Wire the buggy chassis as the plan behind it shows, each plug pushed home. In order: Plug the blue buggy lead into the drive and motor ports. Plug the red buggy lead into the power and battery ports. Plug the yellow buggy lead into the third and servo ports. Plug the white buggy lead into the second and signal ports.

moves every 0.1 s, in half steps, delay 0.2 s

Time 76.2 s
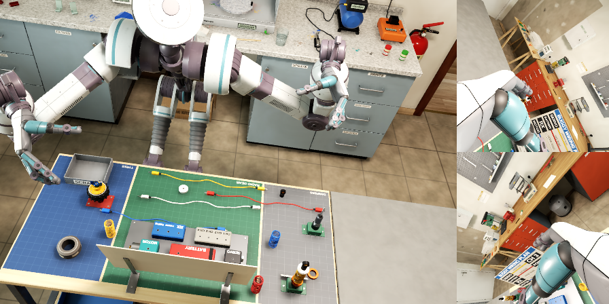C548 R412710432596520480473541413119t521486652i530630654m506630655e338788522 L592710493428519433431468565119t521513652i530370654m506370654e629801584

R500458500e501456504 L500458500e500462498
R500458500e501456504 L500458502e500460498
R500456500e501454504 L500456502e501458496
R500456502e501452504 L500456500e501458496
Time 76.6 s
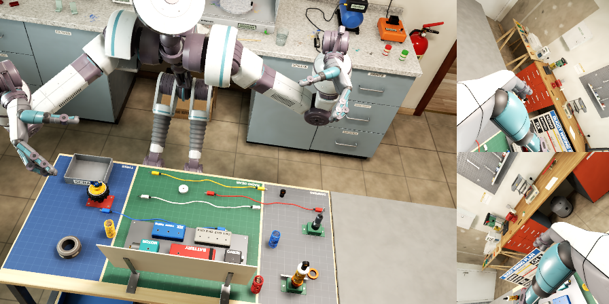C548 R412700432596519480473541413119t521486652i530630654m506630655e338776523 L592700493428518433431468565119t521513652i530370654m506370654e629790583

R500458502e501454506 L502458500e499460496
R500456500e501452506 L502456500e499458496
R500450500e503448507 L500452502e501456496
R502450502e503448507 L500452502e500454498
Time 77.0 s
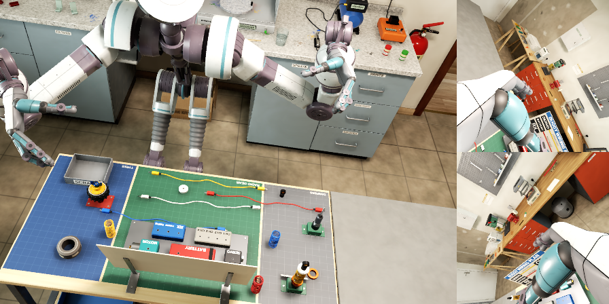C548 R412692432596519480473542413119t521486652i530630654m506630655e338769523 L592692493428518433431468565119t521513652i530370654m506370654e629783582

R500454502500500502500e502450509 L500454502e498456498
R500454502e502450511 L500456500e498458500
R500454500e503450513 L500456500e496460499
R500454500e503448515 L502452502e496456499
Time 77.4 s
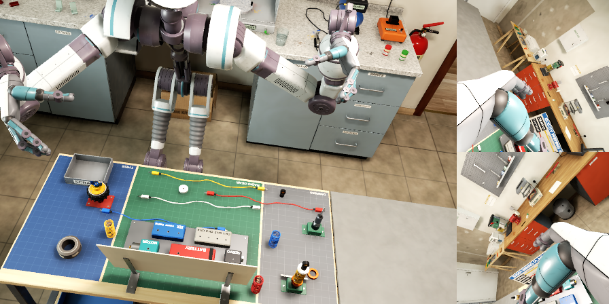C548 R412681432596520480473541413119t521486652i530630654m506630655e339758525 L592682494428518433431468565119t521513652i530370654m506370654e629774582

R500452502e504446517 L502454502e496456501
R500454502e504446519 L500454502e495456503
R500458500e506448520 L500456500e495458503
R500462498e507450522 L500458498e495460503
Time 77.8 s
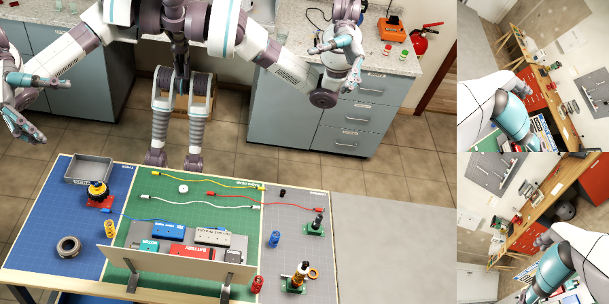C548 R412671432596520480473541413119t521486652i530630654m506630655e339746528 L592672494428518433431468565119t521513652i530370654m506370654e629764581

R499474496e509456525 L501470496e490468506
R499484496e509466525 L499480496e490476506
R499496494502502498500e509482516 L499490496502498500500e494486501
R499508494 L497500493
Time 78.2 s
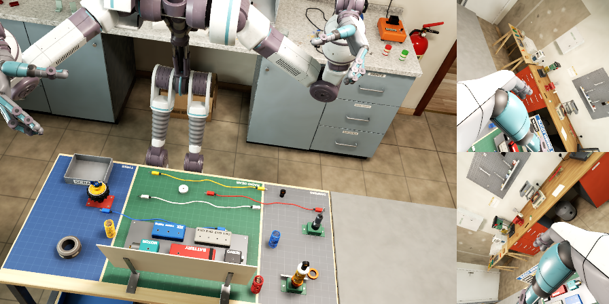C548 R412664432596520480473541413119t521486652i530630654m506630655e341736532 L592664493428518433431468565119t521513652i530370654m506370654e627756582

R501508494502500500500 L499502496502500500500
R500498498 L500498498
hold
hold
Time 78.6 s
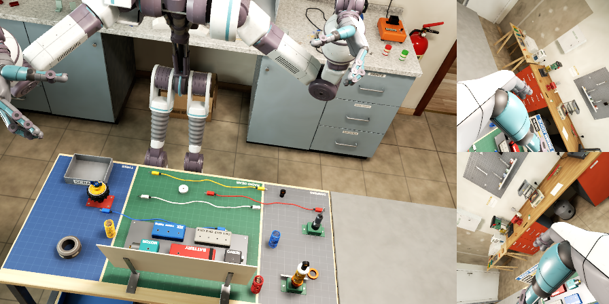C548 R412666430596520480473543414119t521486652i530630654m506630655e342735535 L592665492428519433431467565119t521514652i530370654m506370654e626755582

hold
B499503500
B497509501
B494516502
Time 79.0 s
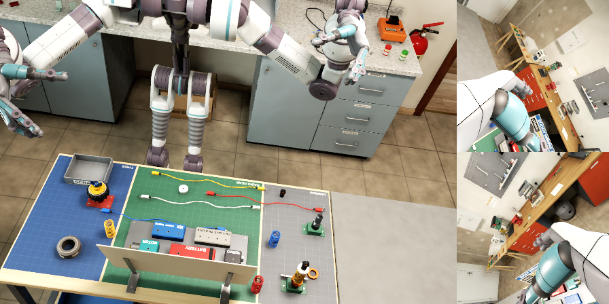C548 R412666431596520480473542414119t521486652i530630654m506630655e343734534 L592664492428519433431467565119t521514652i530370654m506370654e627754582

B491523503
B489529503
B488532504
B487534504
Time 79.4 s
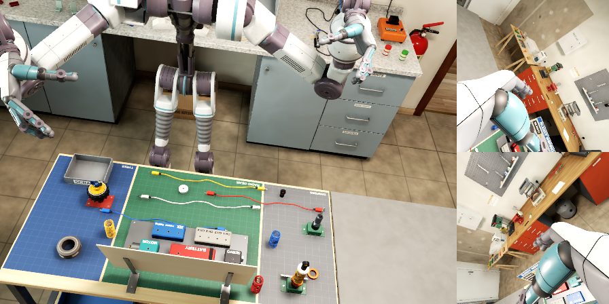C548 R420666432596520480474542413119t521486652i530630654m506630655e349734535 L600664494429519432431467564119t521514652i530370654m506370654e633754584

B486535504
B487535504
B488532504
B489529503
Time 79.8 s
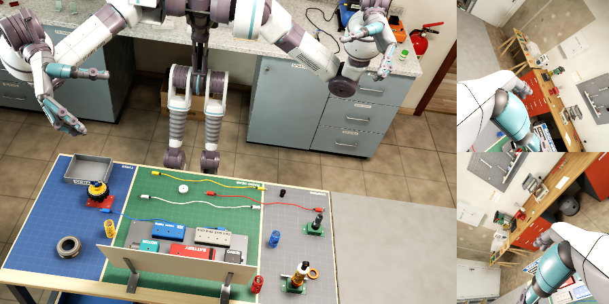C548 R438666435596520481474542413119t521486652i530630654m506630655e364734537 L617664500429519432430467563119t521514652i530370654m506370654e648754590

B491524503
B493517502
B496510501
hold
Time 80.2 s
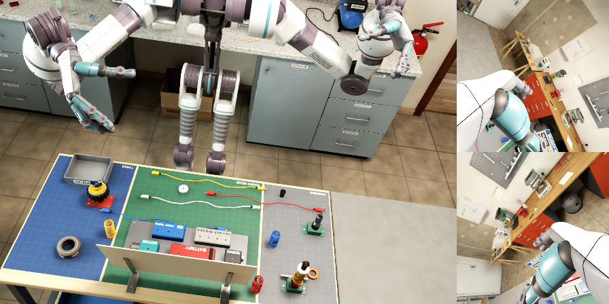C548 R454665438596520482475542413119t521486652i530630654m506630655e380734539 L632664505430518431429467563119t521514652i530370654m506370654e663754595

hold
hold
hold
hold
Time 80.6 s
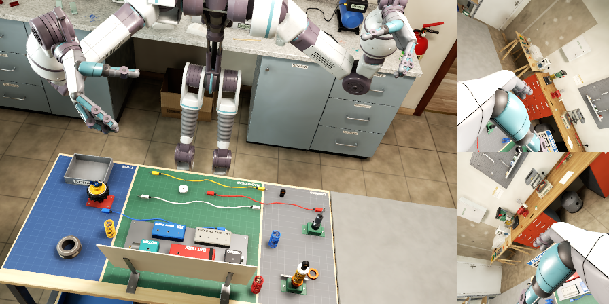C548 R453665438596520482475542413119t521486652i530630654m506630655e381734540 L631664505430519431429467563119t521514652i530370654m506370654e664754595

hold
hold
hold
hold
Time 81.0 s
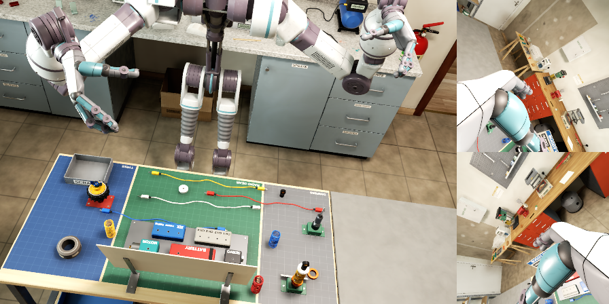C548 R454665438596520482475542413119t521486652i530630654m506630655e381734540 L632664505430519431429467563119t521514652i530370654m506370654e664754595

hold
Li498500500m500512500
Li495500500m500542491
Li493500499m501566464
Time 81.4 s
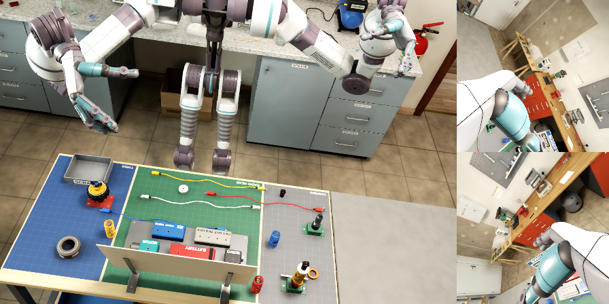C548 R453665438596520482475542413119t521486652i530630654m506630655e381734540 L632664504430519431429467563119t521514652i530370654m506370654e664754595

Li494500499m503557446
Lm501528457
Lm501508480
Lm501503491
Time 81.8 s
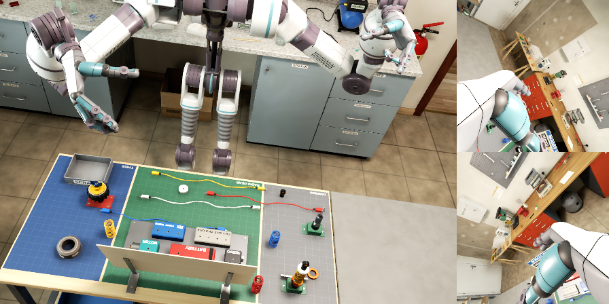C548 R454665438596520482475542413119t521486652i530630654m506630655e381734540 L632664505430519431429467563087t521514652i523371653m507442609e664754595

Lm500501494
Lm500500495
hold
hold
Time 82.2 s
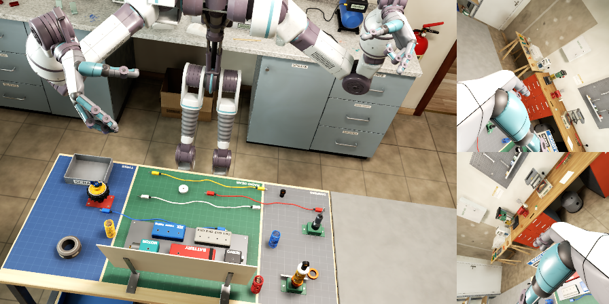C548 R454665438596520482475542413119t521486652i530630654m506630655e381734540 L632664505430519431429467563085t521514652i522371653m508446594e664754595

Rm500499500
Ri497500500m500482500
Ri494500500m500450485
Ri493500499m502434457
Ri495500499m503449443
Rm503478458
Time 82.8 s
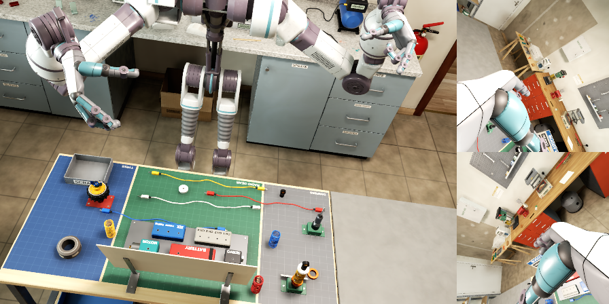C548 R454665438596520482475542413110t521486652i527629653m506605652e381734540 L632664505430519431429467563085t521514652i522371653m508446593e664754595

hold
Rm500499495
hold
Rm500500499
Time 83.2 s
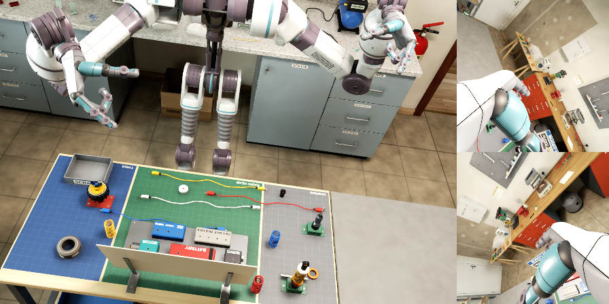C548 R454665438596520482475542413086t521486652i522629653m509554594e381734540 L632664505430519431429467563085t521514652i522371653m508446593e664754595

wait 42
R487526503494498507500t500503501i500489502 L475516494500504498500t500497501i500510502
R472552506486496515500t500507501i500486502 L450534485499508494500t500493501i500514502
R455578508479496522500t500509501i500486501 L433548462498512491500t500491501i500515501
R448586513475496527500t500510500i500489500 L429550441498512489500t500490500i500512500
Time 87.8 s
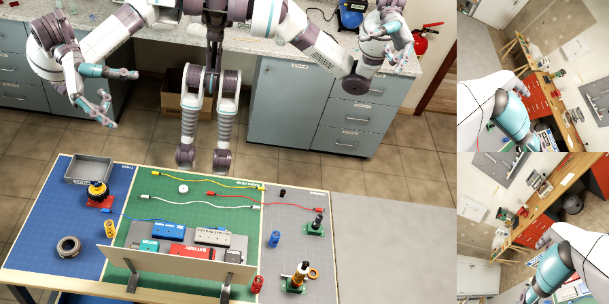C548 R452669439596523483475539411081t522488652i522622654m509555593e380734541 L629666504429520432430468564080t522512652i522377654m508446593e663755595

R446594512475494529500t500510500i500490500 L433552427500514490500t500490500i500510500
R449590515475494529500t500510500i500489495 L438552420500514492500t500490500i500510496
R453590516476494532500t500510500i501489489 L443554415498512491500t500490500i501510490
R454586520476494532500t500510499i502491485 L444552413498512491500t500490499i502510485
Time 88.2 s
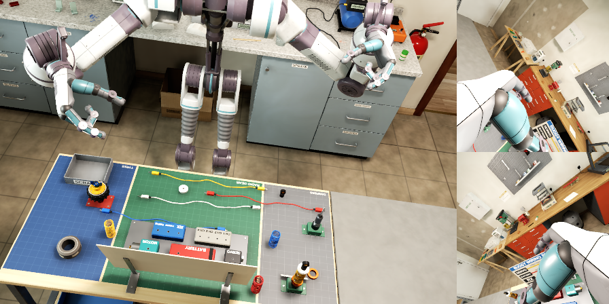C548 R441687441590538480472517405059t522501653i522606654m509555593e373743553 L614677492425525439434473571059t522499653i522394654m508446593e661758595

R452584522478494532500t500510493i502492486 L439552418498512491500t500490494i502509486
R451584524480494532500t502511486i502492492 L431554427498512489500t502489485i502508491
R453580524480494532500t502511482i501491497 L423558441498512489500t502489482i501509497
R455576527482494535500t501509487i501494500 L416560454498514489500t501491487i501506499
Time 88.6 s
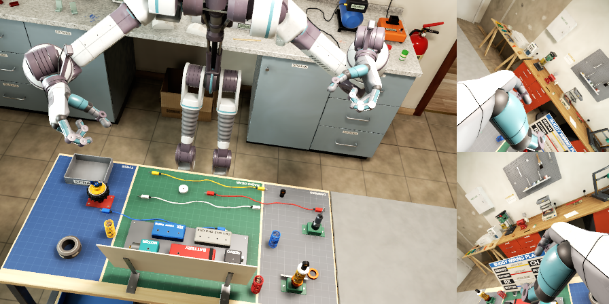C548 R431706445580554476475495403038t522515649i524592636m509555593e367750569 L601689475421529446440478577037t522485649i524408637m508446593e662756592

R456574529484494535500t500509494i500495500 L410562461498514489500t500492494i501505500
R456570529484494535500t500509498i500496500 L410562465498514489500t500491498i500504500
R458568529484492535500t500507500 L409562469498514489500t500492499i500503500
R458564529486492536500t500503500i500498500 L408562473498514489500t500497500
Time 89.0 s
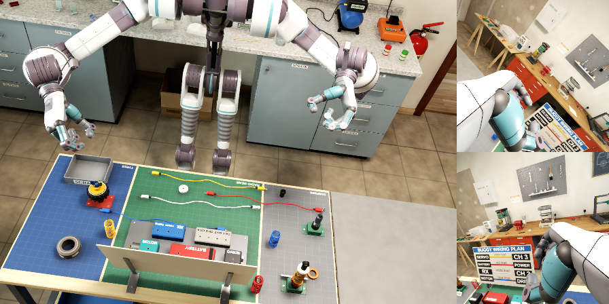C548 R419725451564571470484474405019t524530634i526583635m509555593e360753587 L581703465418536455447484584019t524471633i526417635m508446593e662754585

R458562531486492536500t500501500 L404560478498516489500t500499500
R459558534486492536500t500502500 L404560482500516490500t500498500
R461556534488492536500t500500499i500498499 L405560486500514490500t500500499i500502499
R462552532488492534500t501503498i501495498m500500497 L404560488499514487500t501497499i501505498m500500498
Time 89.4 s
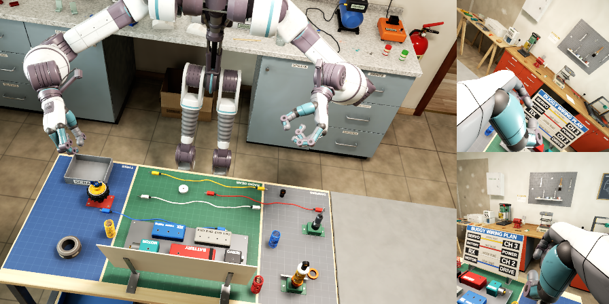C548 R410738457545582464498461408014t524534634i526581635m509555593e355751601 L561716461417542464456489589014t524466633i526418635m508446593e657756576

R464550533490492535500t501500500i500499500m499500500 L403562492498514489500t501500500i500501500m500499500
R464548533490490537500t500501501i499502501m500500501 L403560494498514489500t500497500i500502500m500500499
R464544533490490537500 L402560500498514489500t500500501i500497501m500500501
R465540535490490537500i500502500e484470552 L401558502498514489500m500500501
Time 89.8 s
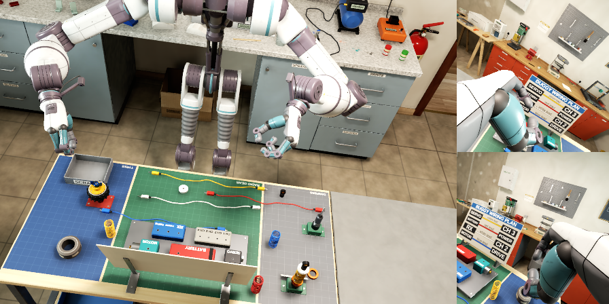C548 R402748463528587460512455411012t525535633i526579635m508555592e351747611 L543728459417548471464492593011t525465633i526421635m508446592e650762569

R467538536492490537500 L402558506500514490500
R468536534492490537500 L402558506500514490500
R470534532493488537500 L402558506498514489500
R470532532493488537500 L402558508498514489500e442528466
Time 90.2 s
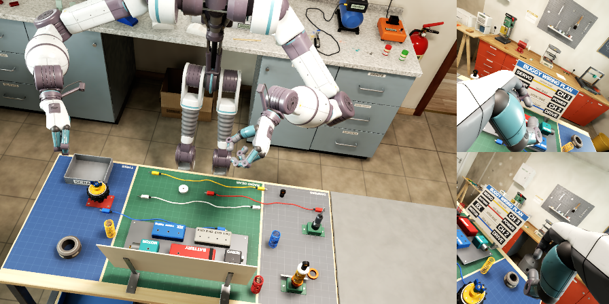C548 R394756470507589454530455416013t524535634i526581635m509555593e348741622 L522740461418554480473496596012t524465634i526419635m508446593e638770560

R470526532493488537500 L401556510498514489500
R474526533494488536500 L402558508500514490500
R474522531494488536500 L400556508500514490500
R474522531494488536500 L402558508498514489500
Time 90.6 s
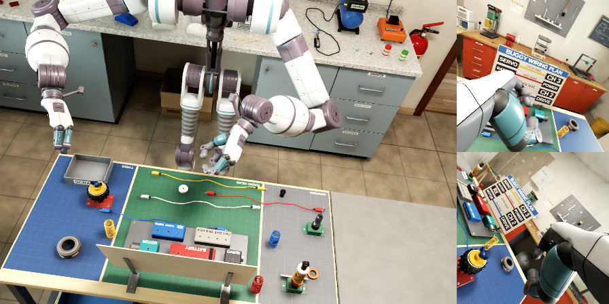C548 R387763477487585450549461422013t524535634i526581635m509555593e344732631 L501753463421560488483498599012t524465634i526419635m508446593e626776554

R477520530494486536500 L400558506498514489500e435518471
R479516530496486536500 L401558504498514489500
R479512528496486536500 L401558502498514489500
R481514529496486536500 L402560500498514489500
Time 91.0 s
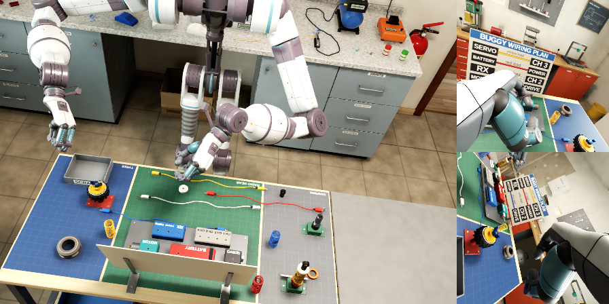C548 R381767483470577443565473429013t524535634i526581635m509555593e343726638 L481765465425566495493500600012t524465634i526419635m508446593e611781548

R481514529496486536500 L402560498500514490500e427506469
R481512529496486536500 L401560494498514489500e428502467
R483510523495488532500 L403562492498514489500e427500471
R486510517497492524500 L406564491498514489500e424498472
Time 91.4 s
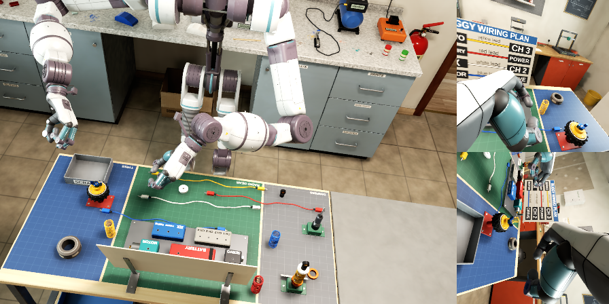C548 R376769489457565438577490437013t524535634i526581635m509555593e344724644 L460778465430572503504501600012t524465634i526419635m508446593e596784541

R491504510499496512500 L408568489498514489500
L414576489498514489500
L428588490498514489500
R500502500500500500500 L445594489498514489500
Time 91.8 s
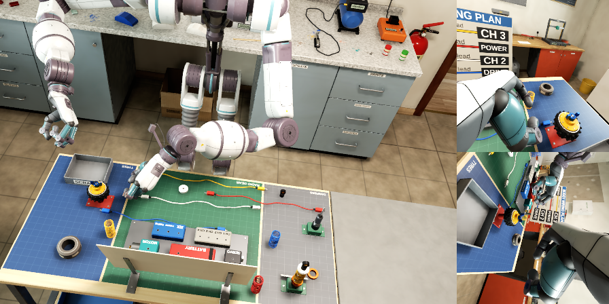C548 R373770492452557434581500441013t524535634i526581635m509555593e345723649 L440792463437577509515501599012t524465634i526419635m508446593e580783535

L469588493500510492500e473498494
R502500500 L486570497499506494500
L498540498
L502514500500502500500
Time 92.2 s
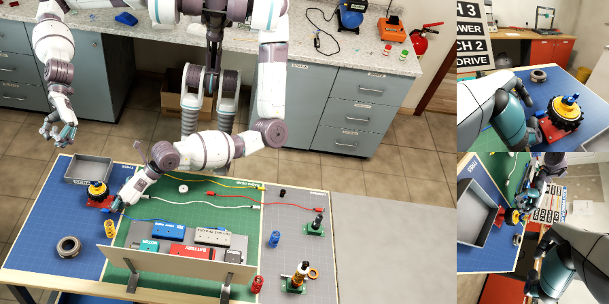C548 R373770492452558434581500441013t524535634i526581635m509555593e345723649 L430812462445582514525500597012t524465634i526419635m508446593e570783533

hold
hold
L487508493
L477514484
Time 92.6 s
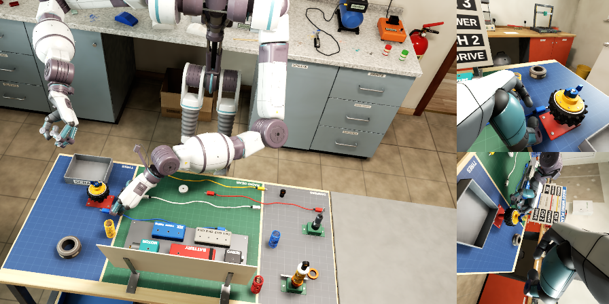C548 R373770492452557434581500441013t524535634i526581635m509555593e345723649 L430814462445582515526500597012t524465634i526419635m508446593e570783533

L469518483500502500500
L471518483
L476520488
L487522493
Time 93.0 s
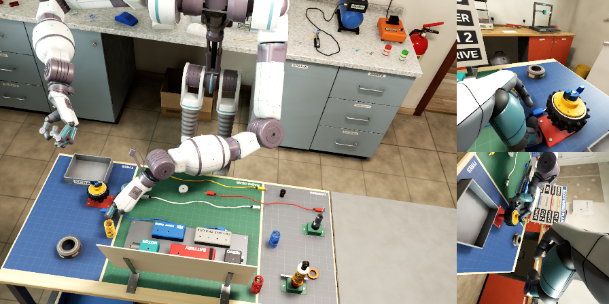C548 R373770492452558434581500441013t524535634i526581635m509555593e345723649 L426817459445582516527500596012t524465634i526419635m508446593e565782532

L494522499
L496518501
L498512500
hold
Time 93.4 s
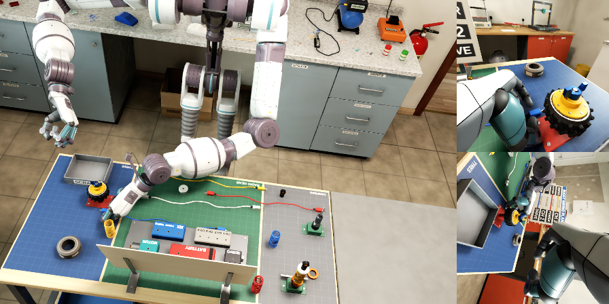C548 R373770492452558434581500441013t524535634i526581635m509555593e345723649 L423821458445582516527500596012t524465634i526419635m508446593e561783532

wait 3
Lt500498500i500502500
L498506500t499495500i500505500
hold
Lt500497501i500505500
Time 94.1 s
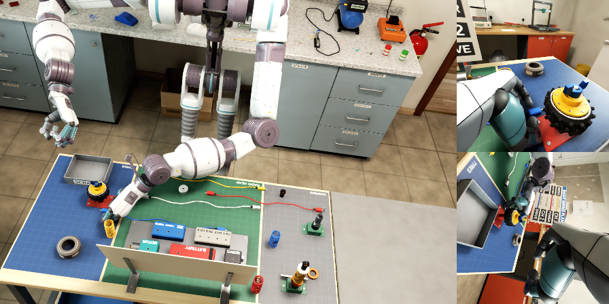C548 R373770492452558434581500441013t524535634i526581635m509555593e345723649 L423822458445582515527500596011t524464633i526420635m508446593e561783533

Li500505500
Li501505500
Lt500498501i500505500
Lt500502500i500501499
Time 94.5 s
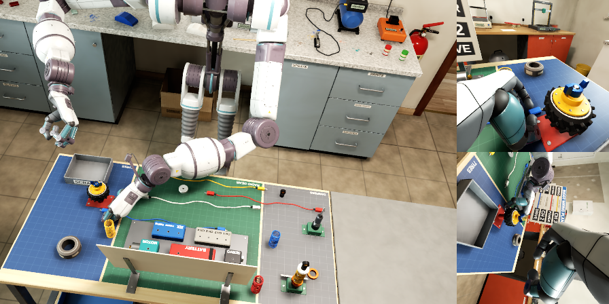C548 R373770492452558434581500441013t524535634i526581635m509555593e345723649 L423822458445582515527500596004t524460632i527425635m508446593e561783533

L498504500t501500500i501502498m500500497
Lt501499500m500501496
Lt501497500i501503499m500500496
Lm500500496
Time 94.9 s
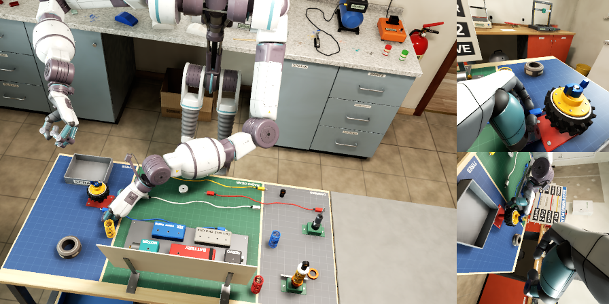C548 R373770492452558434581500441013t524535634i526581635m509555593e345723649 L423822458445582515527500596003t524460632i527428635m508446592e561783533

Lm500500496
Li500503499m500500496
Lm500500496
L498500500m500500496
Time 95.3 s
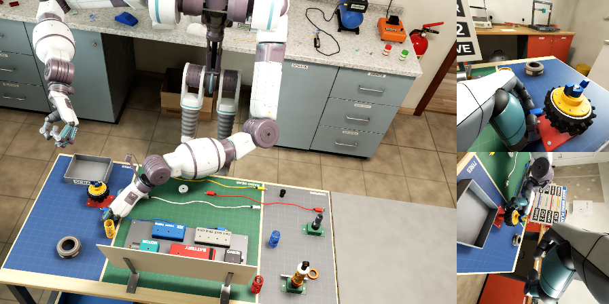C548 R373770492452558434581500441013t524535634i526581635m509555593e345723649 L423822458445582515527500596002t524459632i528428635m508446586e561783533

L498494500m500499497
L500482500
L502462500498502500500e510486484
L506444501497506497500
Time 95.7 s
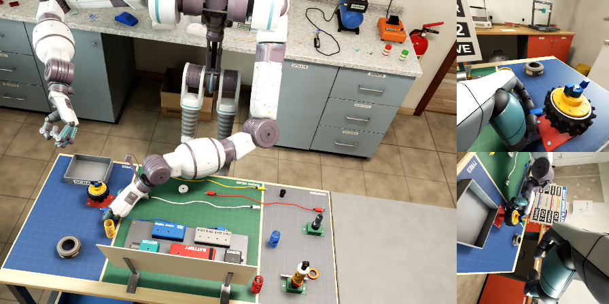C548 R373770492452558434581500441013t524535634i526581635m509555593e345723649 L423822458445582515527500596002t524459632i527428635m508445581e561783533

L514420501491510494500
L524404501490514491500
L537394498484518490500e548450453
L549396501482524488500t500496499i500503499
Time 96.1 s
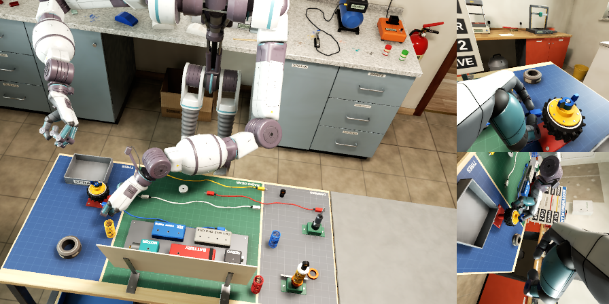C548 R373770492452558434581500441013t524535634i526581635m509555593e345723649 L425808458448584514531504595002t524459632i527429635m508445581e565777527

R500500500 L559402501481526485500
L565406503481528485500
L567408503479528485500
L569408503479530485500e572426463
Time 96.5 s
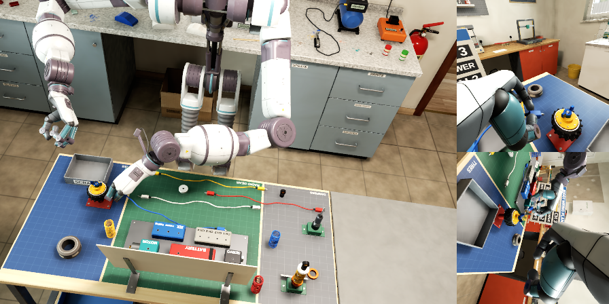C548 R373770492452557434581500441013t524535634i526581635m509555593e345723649 L436787458458590509547513588001t524458632i527429636m508445581e578765517

L567410505479530485500e572422465
L567412503478530487500
L565416505478530487500
L565414505479530485500
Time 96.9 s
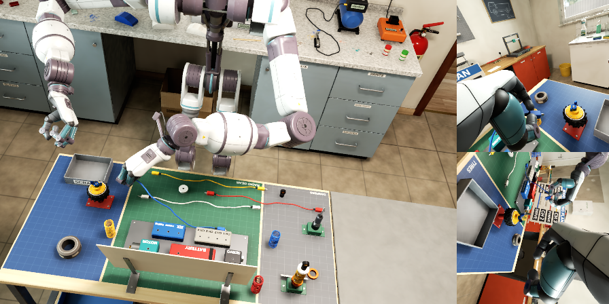C548 R373770492452557434581500441013t524535634i526581635m509555593e345723649 L448771459467594503563520575001t524458632i527428636m508445581e589754512

L563414504479528485500
L561418504478528487500
L559422503476528486500
L559422503477528484500
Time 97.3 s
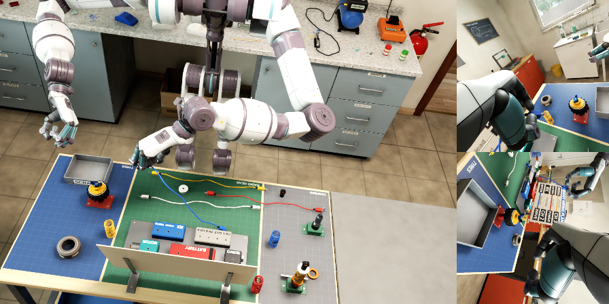C548 R373770492452557434581500441013t524535634i526581635m509555593e345723649 L464751459477597491580524555001t524458632i527428636m508445581e604737508

L558422505477528484500
R504502499 L556422505477528484500e545432500
R526504496498496500500 L552424506476528486500e541434501
R554508490498492500500 L548422507476528486500
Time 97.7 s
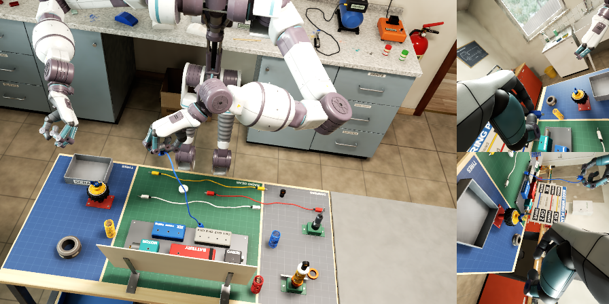C548 R373770492452557434581500441013t524535634i526581635m509555593e345723649 L474737459483596479590523536001t524458632i527428636m508445581e611727507

R581514486498488500500 L541426509479526485500
R597514481496486499500e503536460 L528426513479526485500
R603516480496486499500 L508432518478524487500
R603518480496486499500 L490440524480522487500
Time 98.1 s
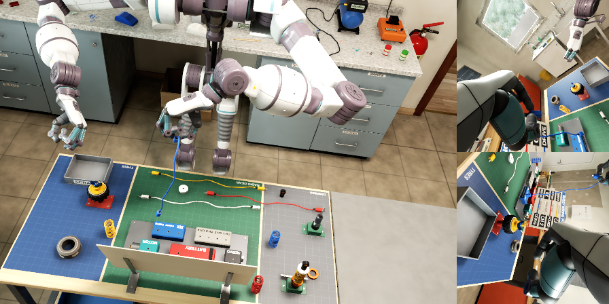C548 R386772489456556430584499446013t524535634i526581635m509555593e345728642 L485719461488593464598517511001t524458632i527428636m508445581e620712507

R603514480494484499500 L476448525480520487500t501498500m500500501
R603516480497484497500 L468462525484518490500t501499500m500500502
R603518480497484497500 L466478521486514491500m500501503
R603518478496484499500e537578453 L467482517487512493500i500502499
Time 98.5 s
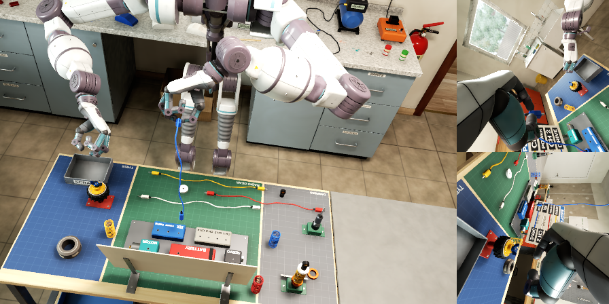C548 R406775485462554425588497454013t524535634i526581635m509555593e347738635 L484708464489588454599510495001t524458633i527429636m508445581e617706505

R605518479496484499500 L470488516489510493500t500497499i500502499m500500502
R605516479496484499500 L474490515491510496500
R603516480497484497500 L481494510493508496500i500502500
R603518480497486497500 L487496505497506497500t500500501i500500501m500500509
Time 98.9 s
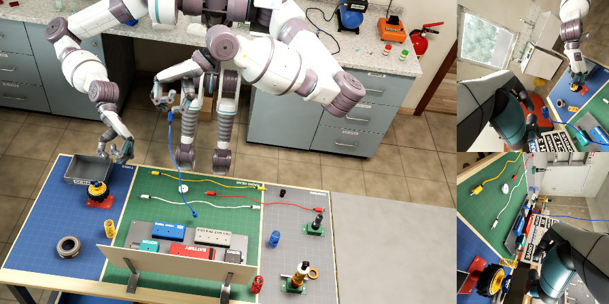C548 R431779480472552419593496465013t524535634i526581635m509555593e357758622 L476703468489583446599502484000t525457632i527431635m508445584e610701501

R603516478494486499500 Lt499497501i500503501
R601516480494484499500 L498500502t499496501i500504500m500500506
R588514483497486497500 Lt500495500
R567510487498490498500 Lt500496500
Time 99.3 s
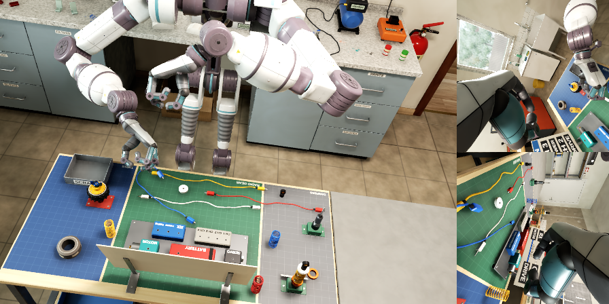C548 R450782475479550416596494473013t524535634i526581635m509555593e365768614 L474702469489582444598500481000t524456633i527432636m508446592e608700500

R534506493 L500500500498500500500t500496500i500501500
R510502500 Lt500499499i500502499m500500499
Lt501499499i501503499m500500496
R500500500500502498500 L504504501m500500497
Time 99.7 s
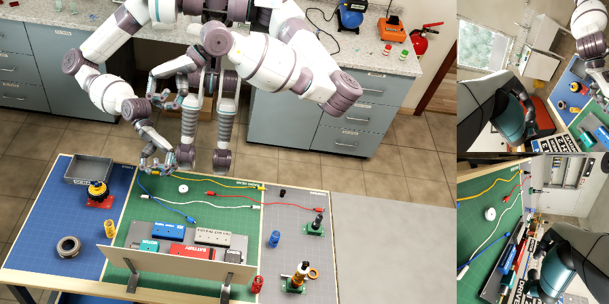C548 R465784472486549414598493480013t524535634i526582635m509555593e372775606 L474703469489582444598500481000t524451634i528434636m508446593e608700500

R505502497504506493500 L524520501498498500500t500502500i499497500
R509504496507512485500 L549540501494494501500t500509501i498489500m500500502
R511504496509518477500 L570556500492492500500t500512500i498485500m500500503
R515504497512522474500 L583564496489492502500t500510500
